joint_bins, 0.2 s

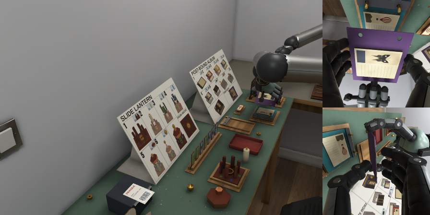R joints 86 70 -103 122 -22 29 61, 442 -85 166, 0 90 -43, 0 43 90, 18, tips 0 -19 145, 23 17 147, 0 17 147, -23 17 147. L joints 101 38 -108 119 -39 11 -7, 440 -21 128, -6 -60 -79, 100 -3 -6, 96, tips 0 60 145, 23 -54 146, 0 -53 146, -23 -54 147. Torso joints 707. Base. Camera 213 1349 785, 47 -75 -47, -86 -51 -5

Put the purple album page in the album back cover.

138 134 131 122 111 145 117 38 128 128 128 128 128 128 128 128 128 128 128 128 133 114 125 125 114 122 136 164 128 128 128 128 128 128 128 128 128 128 128 128 128 128 128 128
